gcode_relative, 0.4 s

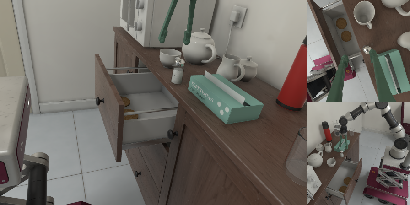R 576 190 955, 2 21 -98, 99 -15 -1, 64. Camera 242 -422 1117, 37 78 -50, 92 -37 12

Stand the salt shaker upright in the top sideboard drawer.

G91 G1 X25.8 Y-7.5 Z-26.2 A0.2 B-0.1 C2.8 S64.2
